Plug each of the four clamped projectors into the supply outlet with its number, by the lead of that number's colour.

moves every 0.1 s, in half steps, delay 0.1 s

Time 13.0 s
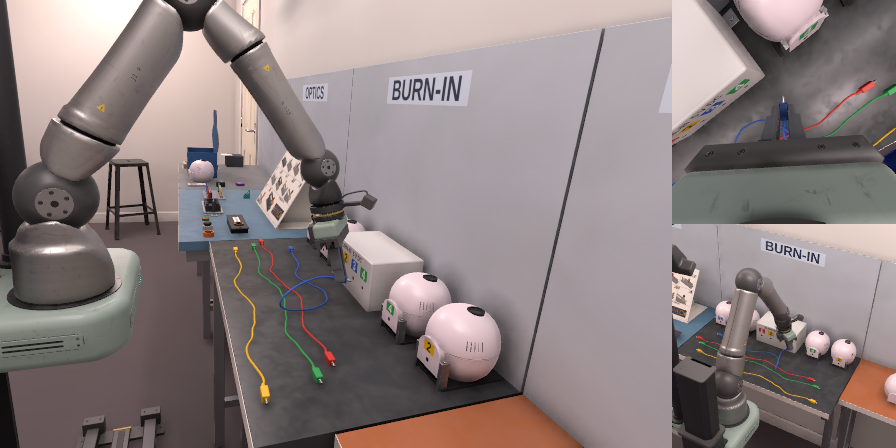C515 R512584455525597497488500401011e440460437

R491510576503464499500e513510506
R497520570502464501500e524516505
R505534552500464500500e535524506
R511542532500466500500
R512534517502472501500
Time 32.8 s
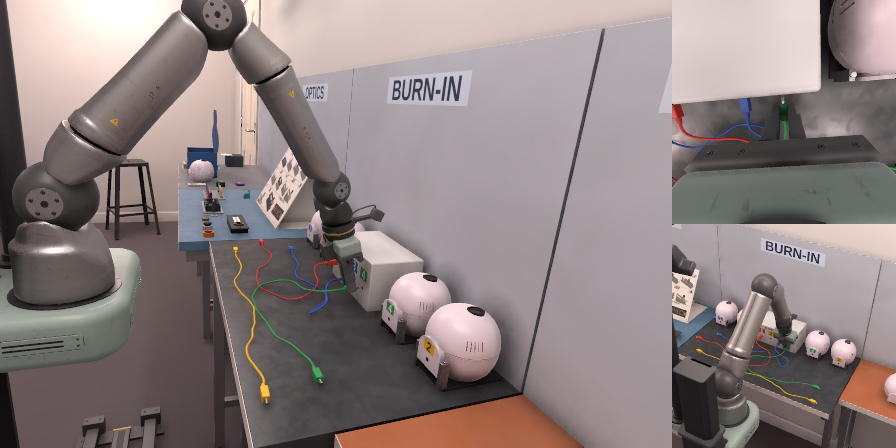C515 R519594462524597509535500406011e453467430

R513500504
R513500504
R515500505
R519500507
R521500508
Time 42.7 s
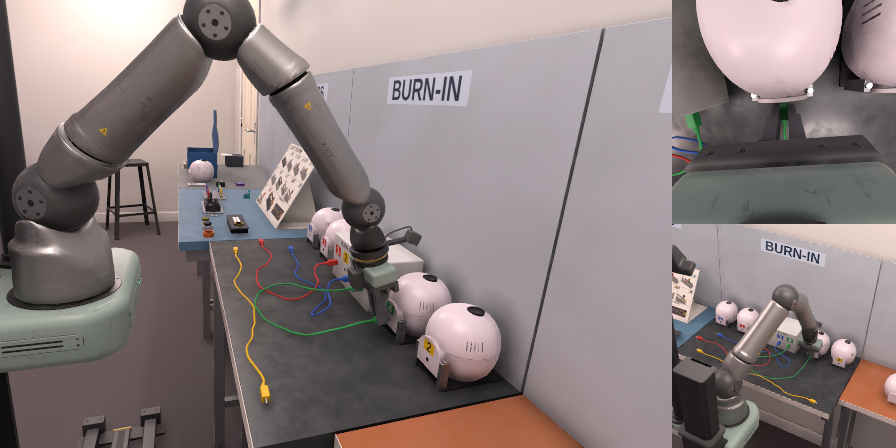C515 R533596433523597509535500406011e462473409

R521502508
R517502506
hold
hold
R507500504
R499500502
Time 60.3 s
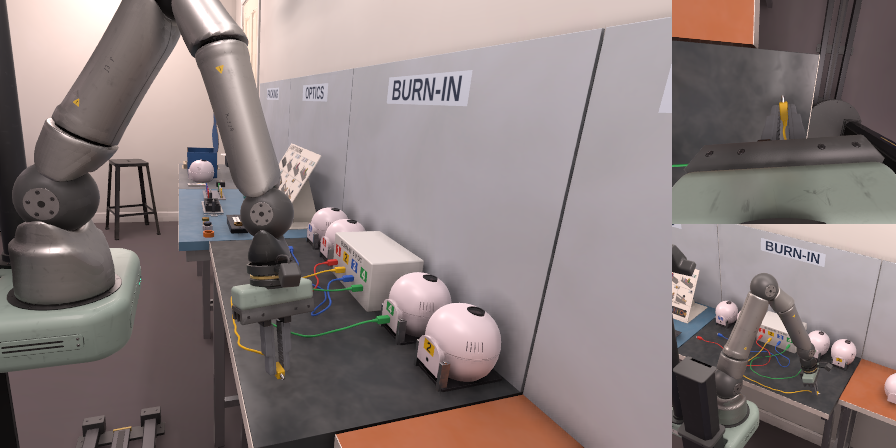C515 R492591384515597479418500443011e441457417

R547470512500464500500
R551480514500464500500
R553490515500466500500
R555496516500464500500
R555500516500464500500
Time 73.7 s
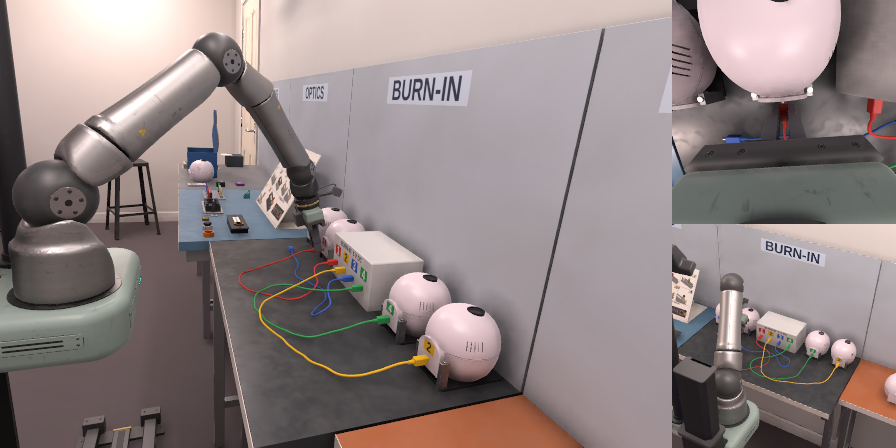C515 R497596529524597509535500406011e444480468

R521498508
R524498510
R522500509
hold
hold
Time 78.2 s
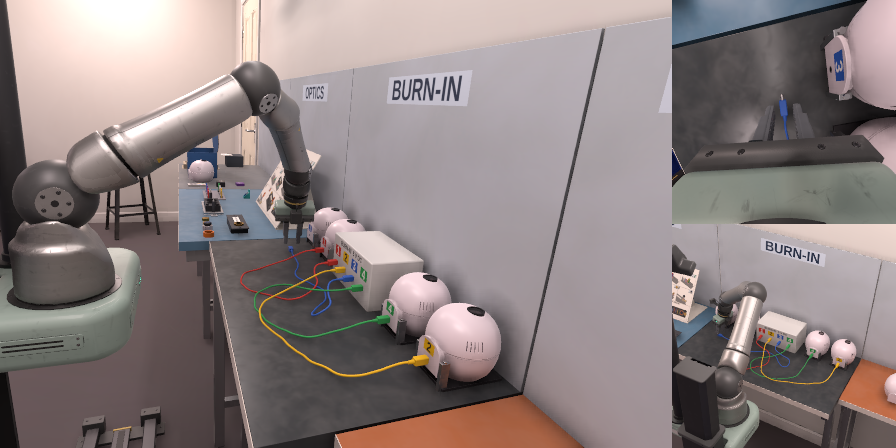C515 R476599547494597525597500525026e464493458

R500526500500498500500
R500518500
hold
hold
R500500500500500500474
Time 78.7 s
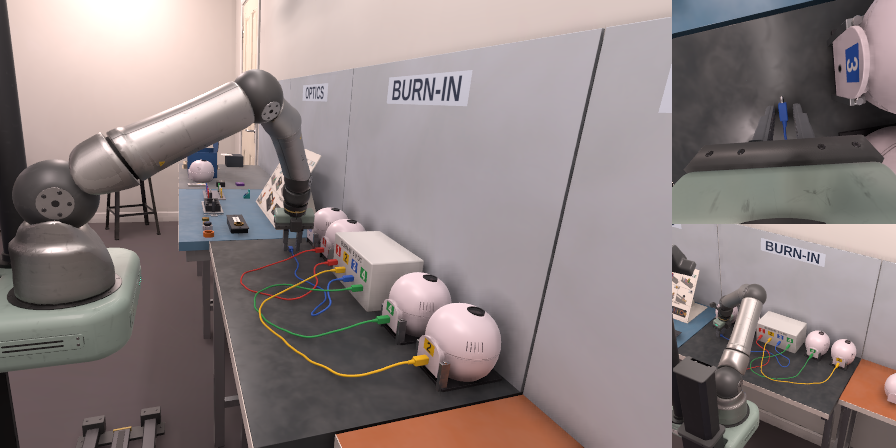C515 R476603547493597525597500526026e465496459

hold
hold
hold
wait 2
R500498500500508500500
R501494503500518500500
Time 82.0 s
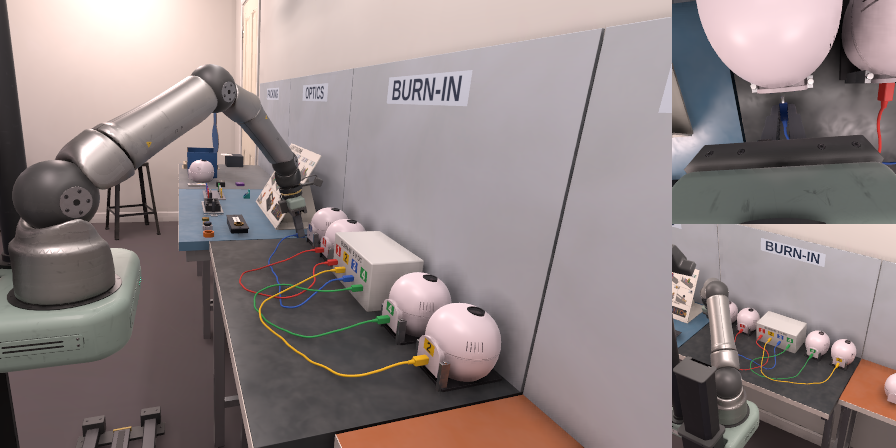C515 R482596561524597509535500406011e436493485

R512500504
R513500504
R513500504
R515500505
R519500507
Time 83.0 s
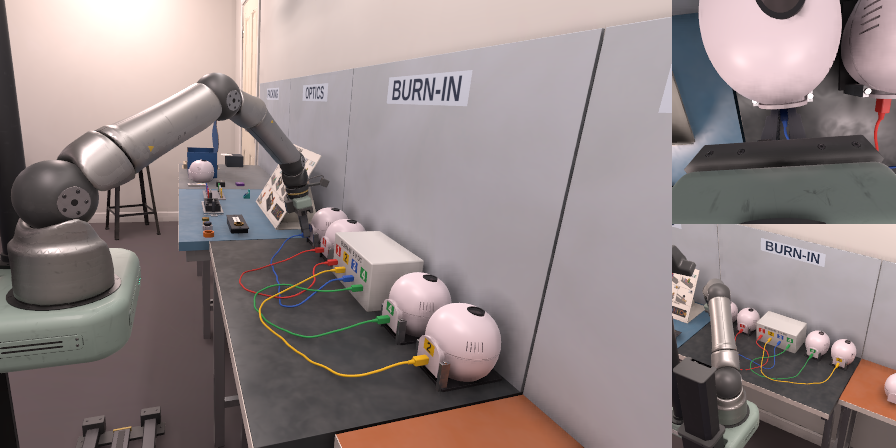C515 R486596562522597508535499406011e439497485

R499498502
hold
R500498500
hold
hold
R500498500501500498515
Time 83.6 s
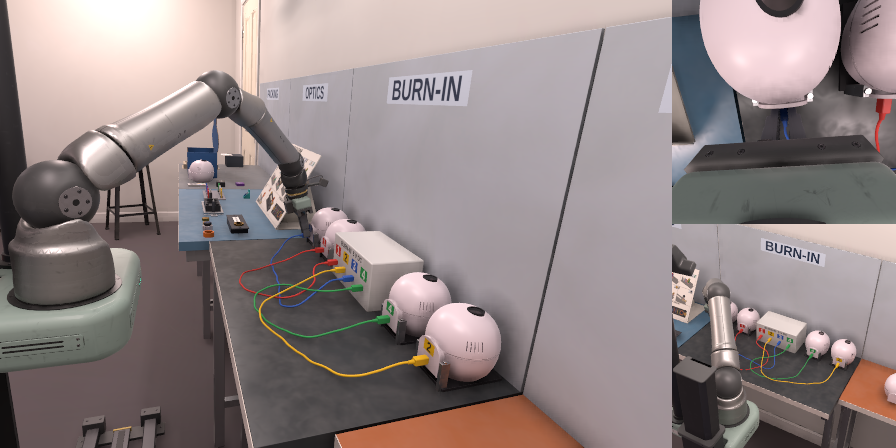C515 R486596562524597509535500406011e438496485

hold
hold
hold
R496494500
R492484498
R483464494500500500517
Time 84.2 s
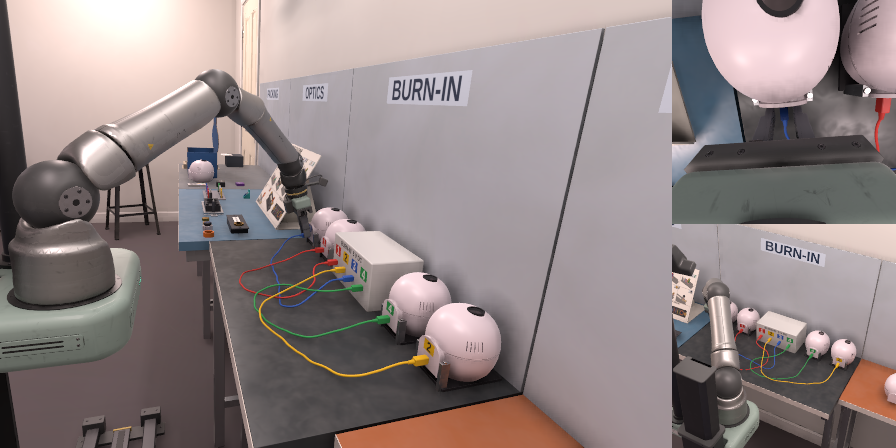C515 R485595562525596509535500406026e437494485

R470444489
R457432483500500500529
R450434479
R444440479499500502517
R439444479
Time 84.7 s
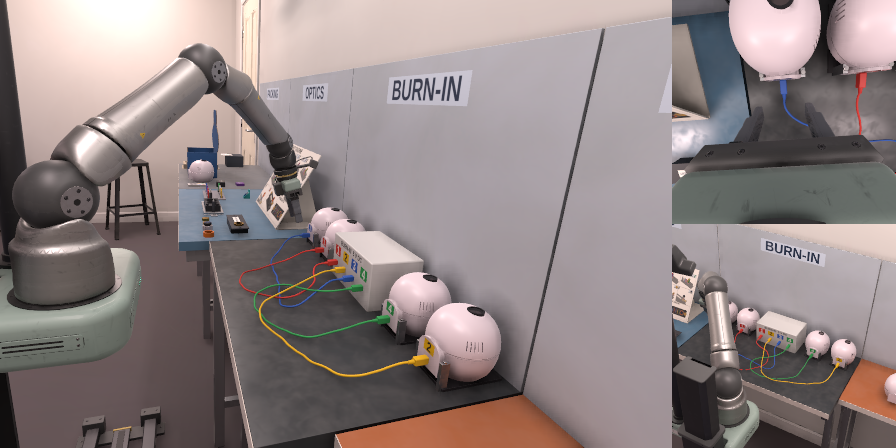C515 R475579558525596510535501406073e429479477

R442448478500500500517
R447454480
R461466485497502501517
R473478491
R487490496500500500500
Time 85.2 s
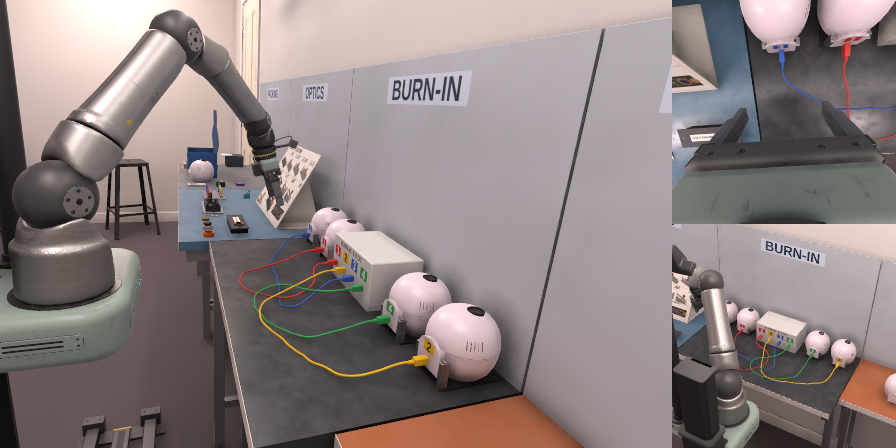C515 R461567553524597509535500406110e421470471

R495496497
hold
hold
hold
hold
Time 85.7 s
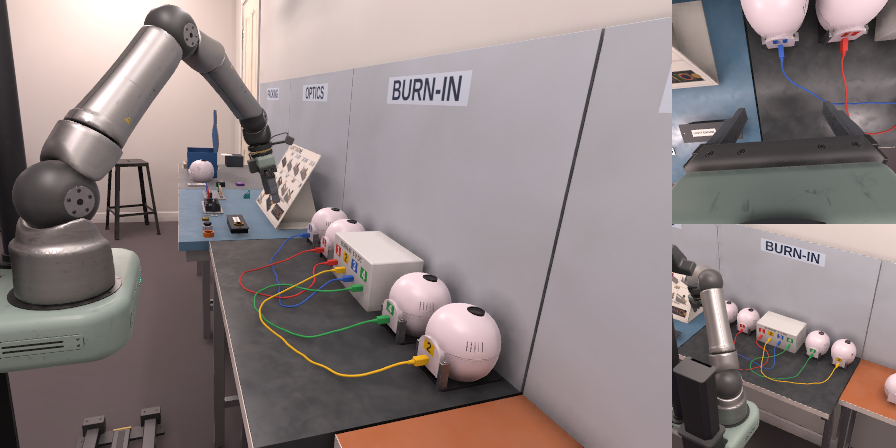C515 R460566553525596509535500406110e420469470

hold
hold
hold
hold
hold
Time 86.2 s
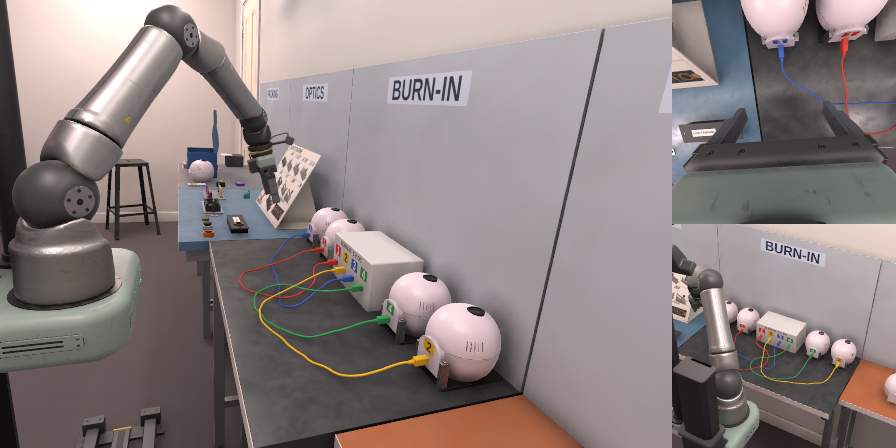C515 R460566553525596509535500406110e420469470

done
